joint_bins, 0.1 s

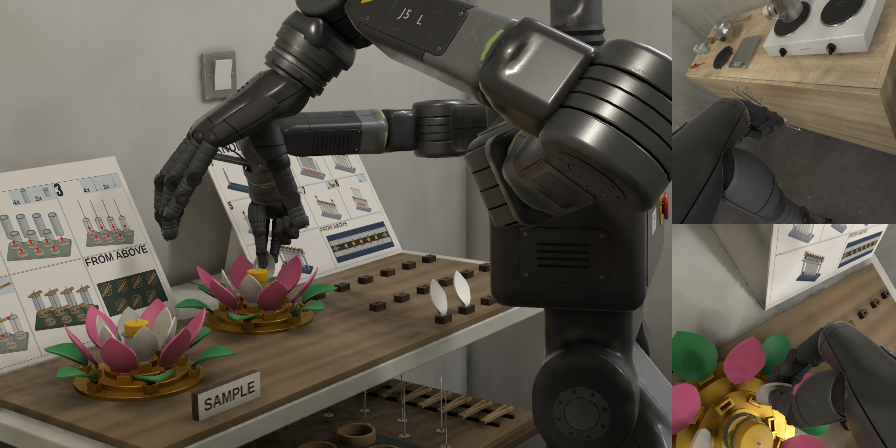R joints 84 41 -83 81 62 -104 120, 545 -310 98, -2 20 -98, 11 -97 -20, 0, tips 15 39 124, 24 51 126, 7 53 125, -10 43 56, -22 42 51. L joints 67 119 -29 137 96 -86 57, 243 424 316, 0 0 -100, -87 -50 0, 96, tips 15 12 123, 21 -106 124, 4 -106 125, -13 -107 122, -28 -104 102. Torso joints 318. Base. Camera -193 1332 504, 34 -92 -19, -94 -34 -3

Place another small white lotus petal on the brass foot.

128 128 128 128 128 128 128 0 128 128 128 128 128 128 128 128 128 128 128 128 128 128 128 128 128 128 128 128 128 128 255 128 128 128 128 128 128 128 128 128 128 128 128 128 128 128 128 128 128 128
